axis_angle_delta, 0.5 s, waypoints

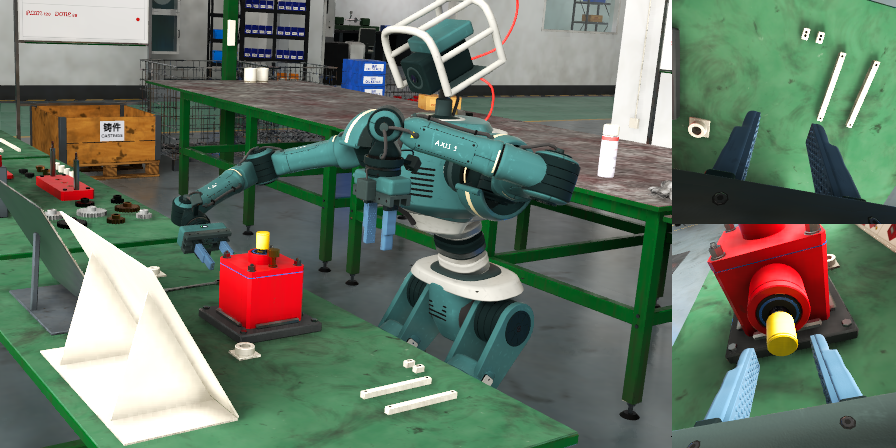R 488 -173 89, 1 94 -35, 100 -1 0, 46. L 430 307 249, 0 -1 -100, 1 100 -1, 42. Base. Camera 1423 1582 654, -56 -80 -23, -82 56 6

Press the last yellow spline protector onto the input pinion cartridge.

right position: 0.0 -4.9 6.6
left position: 0.0 0.0 0.0
base: 0.0 0.0 0.0
